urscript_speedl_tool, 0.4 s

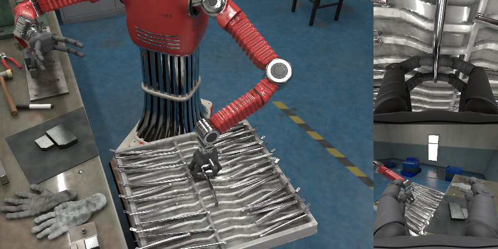R -419 717 1136, 71 7 -70, -70 -9 -71, 126, tips 18 -74 147, 18 74 147, -18 74 147, -18 -74 147. L 69 1201 1036, 0 100 0, -94 0 -34, 7, tips 18 12 130, 18 -12 130, -18 -11 131, -18 11 130. Camera 1663, 0 67 74, 100 0 0

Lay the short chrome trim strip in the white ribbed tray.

speedl(in_tool([0.000, 0.000, 0.000, 0.00, 0.00, 0.00]), a=5) # right
rq_move(0) # right
set_thumb([0.000, 0.000, 0.000]) # right
set_index([0.000, 0.000, 0.000]) # right
set_middle([0.000, 0.000, 0.000]) # right
set_ring([0.000, 0.000, 0.000]) # right
speedl(in_tool([0.000, 0.000, 0.000, 0.00, 0.00, 0.00]), a=5) # left
rq_move(245) # left
set_thumb([0.000, 0.017, 0.011]) # left
set_index([0.000, -0.023, 0.015]) # left
set_middle([0.000, -0.023, 0.015]) # left
set_ring([0.000, 0.022, 0.012]) # left
